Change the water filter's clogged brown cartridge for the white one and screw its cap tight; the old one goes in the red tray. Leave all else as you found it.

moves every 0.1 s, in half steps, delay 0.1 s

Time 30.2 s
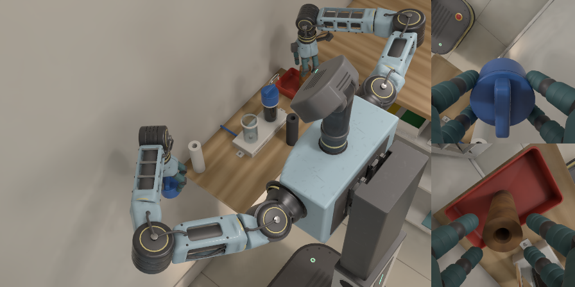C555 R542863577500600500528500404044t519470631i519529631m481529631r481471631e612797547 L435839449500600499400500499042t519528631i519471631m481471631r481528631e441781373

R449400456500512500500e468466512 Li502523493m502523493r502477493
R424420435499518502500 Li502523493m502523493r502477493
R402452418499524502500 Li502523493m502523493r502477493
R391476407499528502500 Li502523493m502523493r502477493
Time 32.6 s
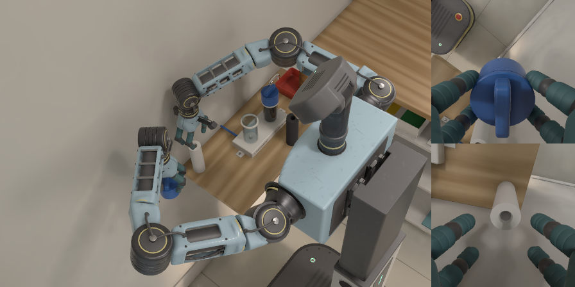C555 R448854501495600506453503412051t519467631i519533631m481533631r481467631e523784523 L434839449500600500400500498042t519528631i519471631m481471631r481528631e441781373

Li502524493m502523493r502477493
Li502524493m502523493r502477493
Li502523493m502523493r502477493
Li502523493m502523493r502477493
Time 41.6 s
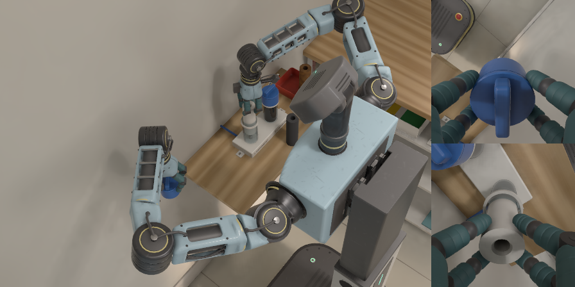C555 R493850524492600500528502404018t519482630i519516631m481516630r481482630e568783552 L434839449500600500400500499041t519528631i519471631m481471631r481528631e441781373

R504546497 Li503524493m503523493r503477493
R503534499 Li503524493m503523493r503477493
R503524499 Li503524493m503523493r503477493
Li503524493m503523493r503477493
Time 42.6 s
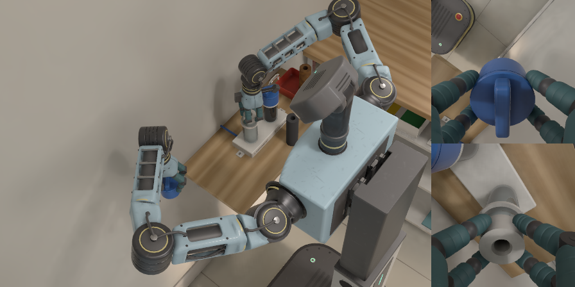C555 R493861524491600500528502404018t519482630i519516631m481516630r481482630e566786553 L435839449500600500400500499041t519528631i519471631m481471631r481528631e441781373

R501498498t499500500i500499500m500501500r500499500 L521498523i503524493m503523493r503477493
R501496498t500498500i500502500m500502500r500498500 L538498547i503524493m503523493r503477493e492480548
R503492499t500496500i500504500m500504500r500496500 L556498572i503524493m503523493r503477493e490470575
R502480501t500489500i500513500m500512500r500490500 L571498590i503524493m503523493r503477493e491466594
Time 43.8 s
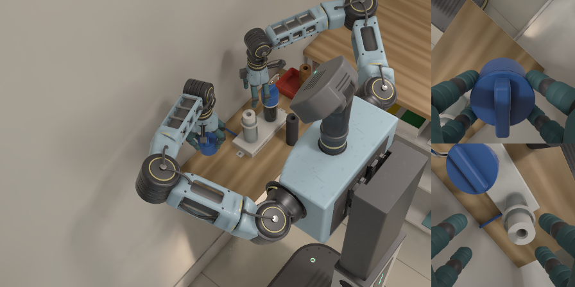C555 R500843535493600499528501404066t519459631i519541631m481541631r481460631e576782553 L463838488500600499400500498041t519528631i519471631m481471631r481528631e443772412

R576482614501500494500 L589498612i503524493m503523493r503477493
R576484614501500494500 L589498612i503524493m503523493r503477493
R576486614502500492500 L587498611i503524493m503523493r503477493
R575488611 L588502609i503524493m503523493r503477493
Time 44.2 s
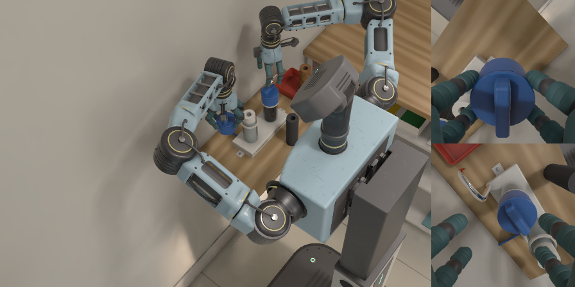C555 R510840551495600499528500404066t519459631i519541631m481541631r481460631e589784553 L475838503500600499400500498041t519528631i519471631m481471631r481528631e452773432

R573488607502500492500 L585510607i503524493m503523493r503477493
R565490593 L574532589i503524493m503523493r503477493
R550490574 L551564561i503524493m503523493r503477493
R534494549502500497500 L528582532i503524493m503523493r503477493
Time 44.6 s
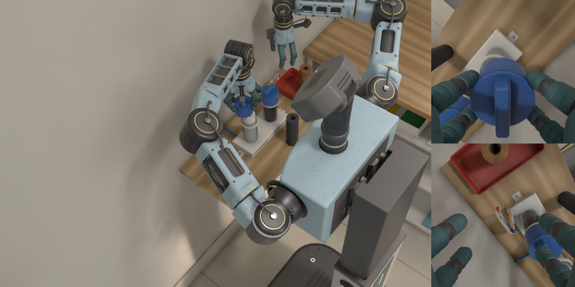C555 R522838569499600499529499404066t519459631i519541631m481541631r481460631e597787552 L489840521500600499400500498041t519528631i519471631m481471631r481528631e466777448

R518496526 L509580512i503524493m503523493r503477493
L502558501i503524493m503523493r503477493
L499532497i503524493m503523493r503477493
Li503524493m503523493r503477493
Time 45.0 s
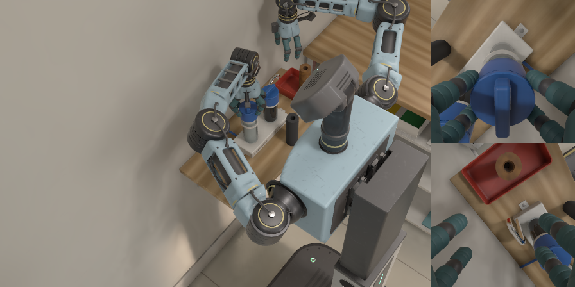C555 R526838575500600499529499404066t519459631i519541631m481541631r481460631e599788552 L492852525500600500400500498041t519528631i519471631m481471631r481528631e469784453

Li503524493m503523493r503477493
Li503524493m503523493r503477493
Li503524493m504523493r503477493
Li503524493m504523493r504477493
Li504524493m504523493r504477493
Li504524492m504523493r504477493
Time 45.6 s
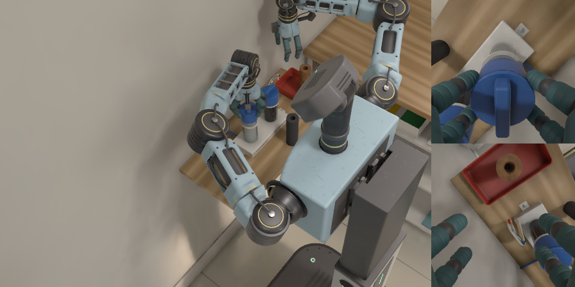C555 R526838575500600499529499404066t519459631i519541631m481541631r481460631e599788552 L492854525500600500400500498041t519528631i519471631m481471631r481528631e469785453

R498496495 L498498495i504524492m504523493r504477493
Li504524493m504523493r504477493
Li504524493m504523493r504477493
Li504524493m504523493r504477493
Li504524493m504523493r504477493
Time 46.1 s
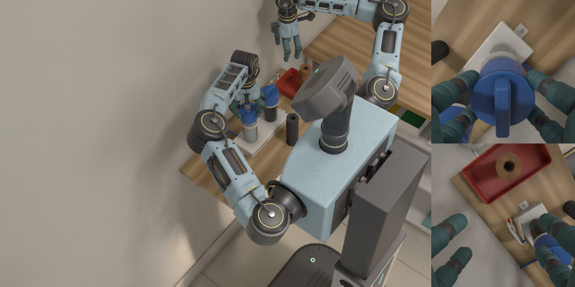C555 R526838575500600500529499404066t519459631i519541631m481541631r481460631e598788552 L492854525500600500400500498041t519528631i519471631m481471631r481528631e469785453

Li504524493m504523493r504477493
Li504524493m504523493r504477493
L502500497i504524493m504523493r504477493
L503506495i504524493m504523493r504477493
L505512496500502500500i504524493m504523493r504477493
L505514496i504524493m504523493r504477493
L504514497500504500500i504524493m504523493r504477493
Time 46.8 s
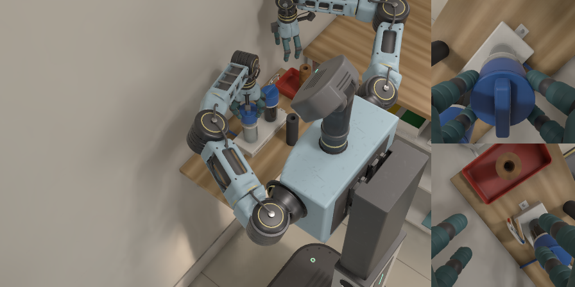C555 R526838575500600500529499404066t519459631i519541631m481541631r481460631e598788552 L492854525500600500400500498041t519528631i519471631m481471631r481528631e469785453

L502510497501504498500i504524493m504523493r504477493
L502508497501510498500i504524493m504523493r504477493
L500508496501528498500i504524493m504523493r504477493
L499506497500552500500i504524493m504523493r504477493
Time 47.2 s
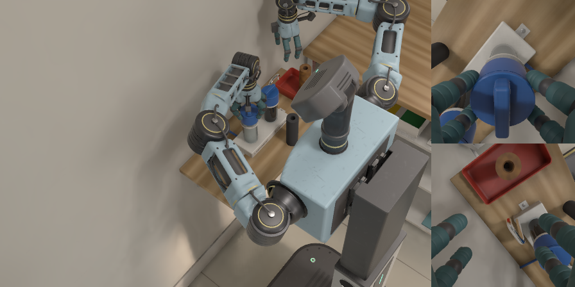C555 R526837575500600500529500404066t519459631i519541631m481541631r481460631e598788552 L493856525500600500400500500041t519528631i519471631m481471631r481528631e469786453

L501504498500590500500i504523492m504523493r504477492
L504502497502622501500i504524492m504523493r504477492
L504502497500644500500i504524492m504523493r504477492
L502502497501654498500i504523492m504523493r504477492
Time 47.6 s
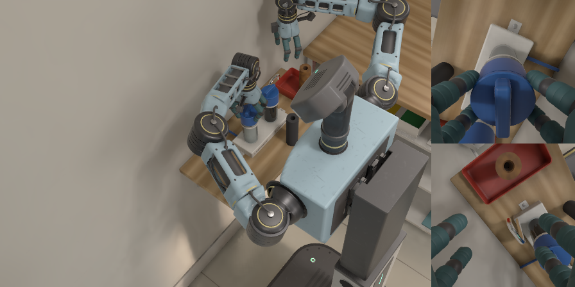C555 R526837575500600500529500404066t519459631i519541631m481541631r481460631e598788552 L492857525500600500408500539041t519529631i519471631m481471631r481529631e469787453

L501502498500658500500i504523492m504522493r504476492
L502502497503658499500i504523493m504522494r504477493
L502502497502658501500i504523493m504523494r504477493
L502502497500656500500i504523493m504523494r504477493
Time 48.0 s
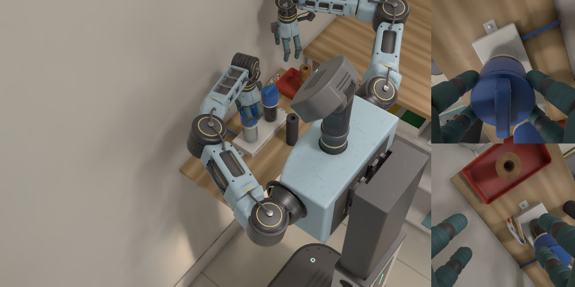C555 R526837575500600500529499404066t519459631i519541631m481541631r481460631e598788552 L492857525500600500468500595041t519528631i519471630m481471631r481529631e468790453

L502498497500644500500i504523493m504523494r504477493
L502492497500624500500i504523493m504523494r504477493
L502492497501586498500i504524492m504523493r504477492
Li504524493m504523493r504477493
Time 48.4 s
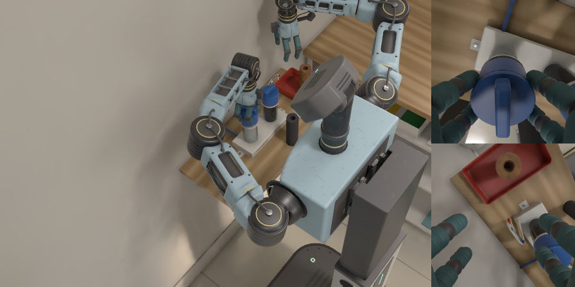C555 R526838575500600500529499404066t519459631i519541631m481541631r481460631e598788552 L492857525500600500538500593042t519528631i519471630m481471631r481529631e467791453

Li504524493m504523493r504477493
L502492497502506501500i504524493m504523493r504477493
Li504524493m504523493r504477493
Li504524493m504523493r504477493
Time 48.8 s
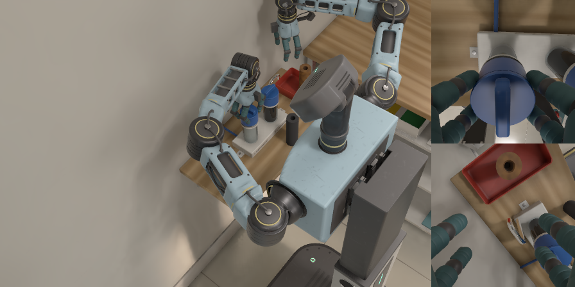C555 R526838575500600499529499404066t519459631i519541631m481541631r481460631e599788552 L492857525500600500562500578042t519528631i519471631m481471631r481529631e467792452

Lt499489497i503518495m503518495r503482495
Lt500496499i501506499m501506499r501494499
L502490497t500501500i500499500m500499500r500501500
L502486497503500502500t500503500i500497500m500497500r500503500
L502478497506500506500t500505500i500496500m500495500r500505500
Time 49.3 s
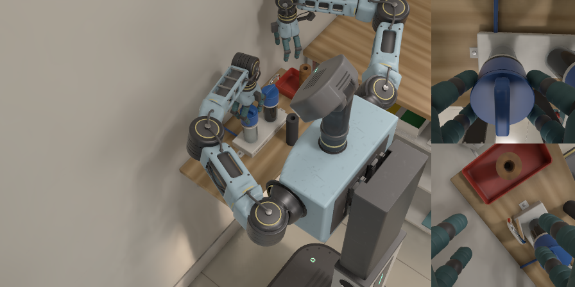C555 R526838575500600499529499404066t519459631i519541631m481541631r481460631e599788552 L492856525500600500562500578045t519529631i519468631m481469631r481530631e467792452

L504462493515500518500t500511500i500491500m500491500r500510500e498458492
L504446493523500529500t500509500i500491500r500508500
L493438492532500541500t499505500i500495500m500495500
L480444491537500548500i500499500m500499500r500502500
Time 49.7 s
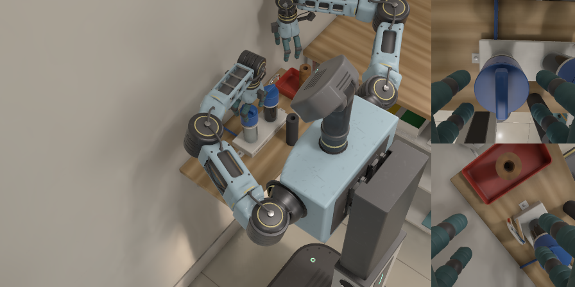C555 R526838575500600499529499404066t519459631i519541631m481541631r481460631e598788552 L493850525490599509562499578062t519539631i519461631m481461631r481538631e466786451

L465460492539500549500
L459478491536500546500
L474498493527500533500
L496514486518500521500
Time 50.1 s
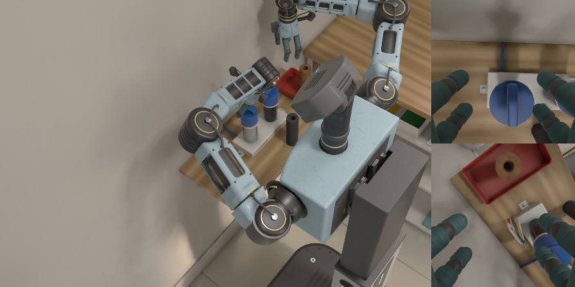C555 R526837575500600499529499404066t519459631i519541631m481541631r481460631e598788552 L487844524465589528562500578062t518539631i519460631m481461631r481539631e465775447

L516526472509500512500
L523528455
L509522443
L487510442
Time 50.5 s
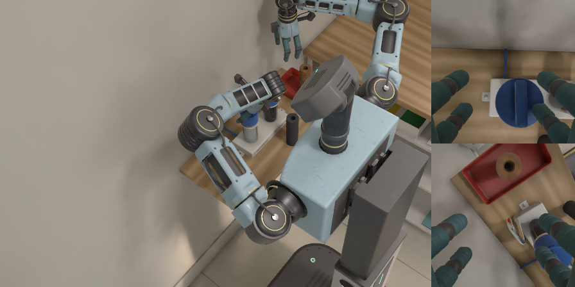C555 R526838575500600499529499404066t519459631i519541631m481541631r481460631e598788552 L489847520459585534563499578062t518539631i519461631m481461631r481539631e466773446

L460504457
L444502478
L443502507r500494500
L451500534r500492500
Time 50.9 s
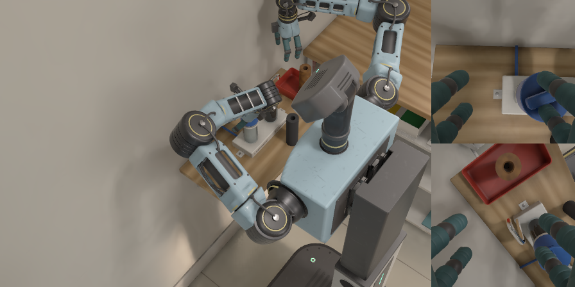C555 R526837575500600499528499404066t519459631i519541631m481541631r481460631e598788552 L485848515459585534563499578062t518539631i519461631m481461631r481545631e461772442

L470500559r500490501
L503504564r500495501
L539502545r500500501
L561500518r500505501
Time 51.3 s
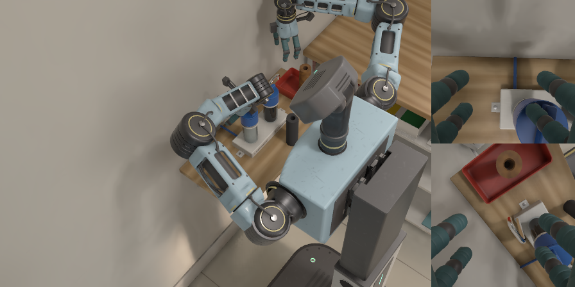C555 R525838575500600499529499404066t519459631i519541631m481541631r481460631e598788552 L479849522459585533563500578062t518539631i519461631m481461631r481530631e462774444

L563500482r500509501
L550500455r500511501
L523500439r500510500
L489500437
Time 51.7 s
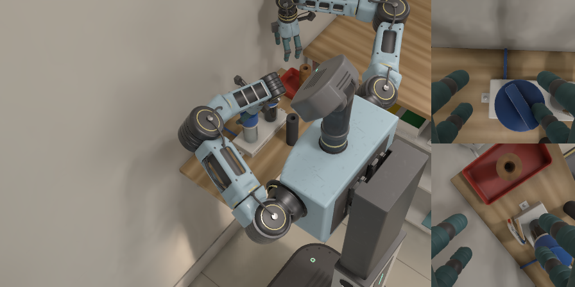C555 R526838575500600499528499404066t519459631i519541631m481541631r481460631e599788552 L488849521459585534562500578062t518539631i519461631m481461631r481539632e466775447

L460500452
L445502476r500497499
L442500509r500494500
L452500537r500491500
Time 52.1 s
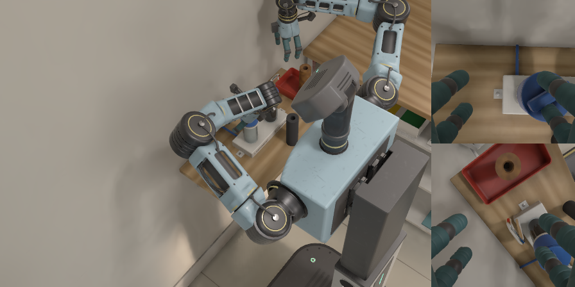C555 R526837575500600500528500404066t519459631i519541631m481541631r481460631e598788552 L484849514459585534563499578062t518539631i519461631m481461631r481548631e461773442

L469500560r500489500
L485500572r500488501
L502502565r500490501
L514504549r500494502
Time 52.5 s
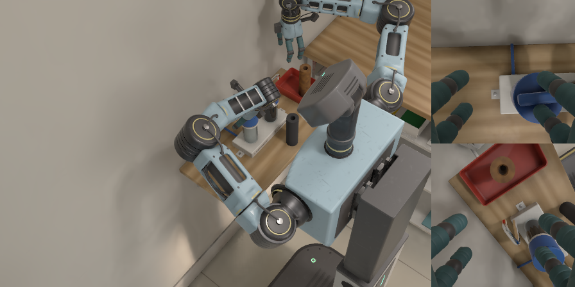C555 R528836573499600500528500404066t519459631i519541631m481541631r481460631e598788551 L485849517462586534567501574062t518539631i519461631m481461631r481539629e461775443

L520508513r500496502e531494522
L529506468r500495502
L519496437
L499498428r500498501
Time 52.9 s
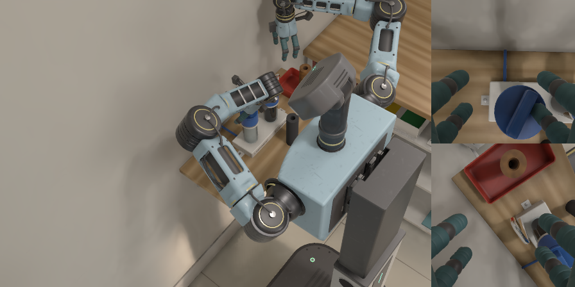C555 R524838577501600499529499404066t519459631i519541631m481541631r481460631e598788552 L486850523460585533563500578062t518539631i519461631m481461631r481536631e465775447

L467500452r500499500
L444502480r500497500
L439494511
L448480535r500495500
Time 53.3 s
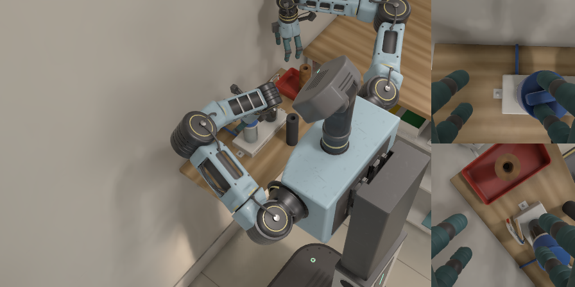C555 R526837575500600500528500404066t519459631i519541631m481541631r481460631e598788552 L484850514459585534563499578062t518539631i519461631m481461631r481540632e461773442

L484472546497498496500
L523470545493500492500r500501499
L558478535485500482500r500503499
L577492527477500471500r500507500
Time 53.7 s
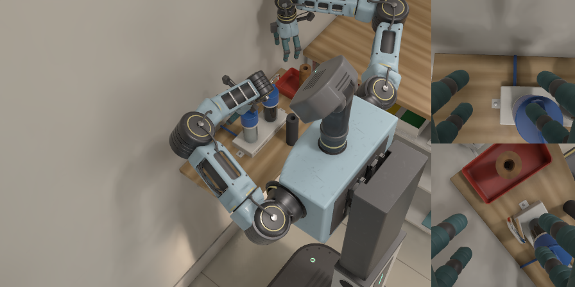C555 R526838575500600500529499404066t519459631i519541631m481541631r481460631e598788552 L481846521461587531562500578062t518539631i519461631m481461631r481530631e461773443

L570508518471500461500r500507500
L552522513465500455500
L528538507465502453500
L510552503467502456500
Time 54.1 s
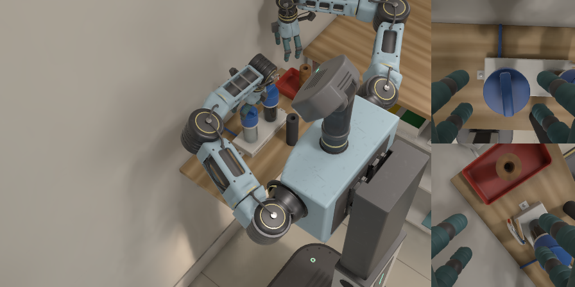C555 R526838575500600500528500404066t519459631i519541631m481541631r481460631e598788552 L491847524476595518562500578062t518539631i519461631m481461631r481538631e466779449

L500552500474500465500
L498542499482500474500
L499526497490500485500
hold
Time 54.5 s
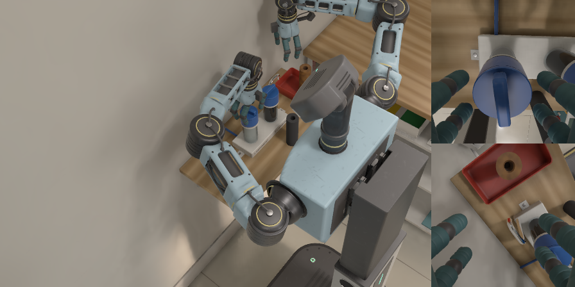C555 R526838575500600500529499404066t519459631i519541631m481541631r481460631e598788552 L492855525497600502563500578062t518539631i519461631m481461631r481539631e467789452

hold
hold
hold
L499506497t500495500i500505500m500505500r500495500
L499514497500502500500
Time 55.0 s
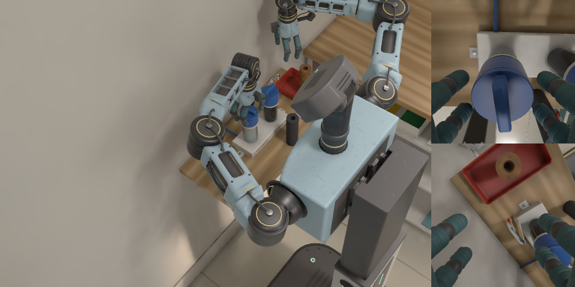C555 R526837575500600500529499404066t519459631i519541631m481541631r481460631e598788552 L492857525500600500563500578062t518539631i519461631m481461631r481539631e467791453

L499520497t500495500i500505500m500505500r500495500
L500522496t500495500i500505500m500505500r500495500
L500516496500502500500t500495500i500505500m500505500r500495500
L500510496t500495500i500505500m500505500r500495500
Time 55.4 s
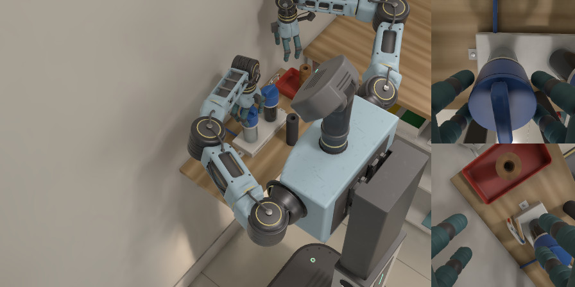C555 R526838575500600499529499404066t519459631i519541631m481541631r481460631e598788552 L492859525500600500563500577052t518534631i519465631m481466631r481534631e467792453

L499504497502504501500t500495500i500505500m500505500r500495500
L499502497502508501500t500499500i500501500m500501500r500499500
L499502497500526500500t500490498i500515497m500515497r500485497
L500502496500548500500t500481494i500530490m500530490r500471490
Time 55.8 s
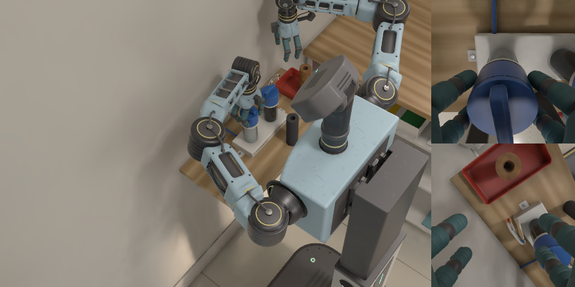C555 R526837575500600500529500404066t519459631i519541631m481541631r481460631e598788552 L492861525500600500566500576046t518530631i519468631m481469631r481531631e467793453

L500502496500564500500t500474490i500539483m500540483r500461483
L500500496500574500500t500475491i500538484r500463484
L499500497500576500500
L499500497500576500500
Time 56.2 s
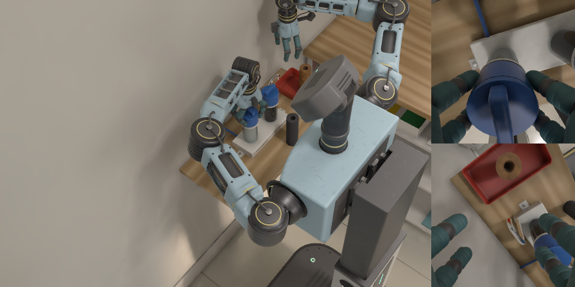C555 R526838575500600499529499404066t519459631i519541631m481541631r481460631e598788552 L492861525500600500584500554040t519527630i519471631m481471631r481528630e467793453

L499500497502570501500
L499500497502562501500
L499500497502550501500
L499500497500538500500
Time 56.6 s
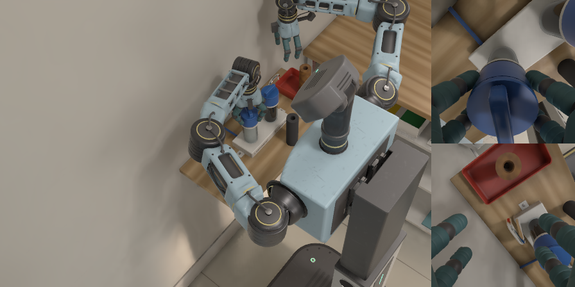C555 R526837575500600500529500404066t519459631i519541631m481541631r481460631e598788552 L492861525500600500598500517040t519527630i519471631m481471631r481528630e467794453

L499500497500530500500
L499500497500526500500
L499500497500526500500
L499500497501526498500
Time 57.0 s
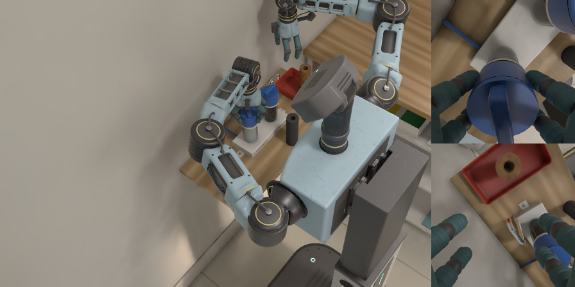C555 R526837575500600500529499404066t519459631i519541631m481541631r481460631e598788552 L492861525500600500600500496040t519527630i519471631m481471631r481528630e467794453

L499500497501526498500
L499500497500526500500
L499500497500526500500
L499500497500524500500
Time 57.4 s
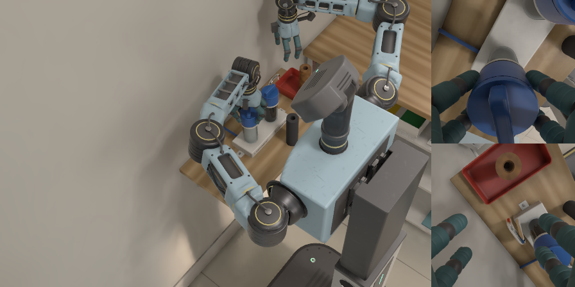C555 R526837575500600500529499404066t519459631i519541631m481541631r481460631e598788552 L492861525500600500598500482040t519527630i519471631m481471631r481528630e467795453

L499500497500524500500
L499500497500526500500
L499500497502528501500
L499500497503532499500
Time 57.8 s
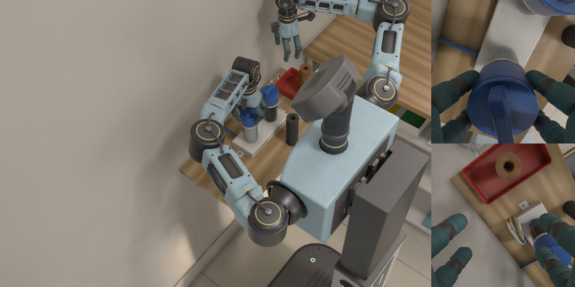C555 R526837575500600500529499404066t519459631i519541631m481541631r481460631e598788552 L492861525500600500595500468040t519527630i519471631m481471631r481528630e467795453

L499500497501534498500
L499500497500534500500
L501498498500534500500
L501498498500534500500
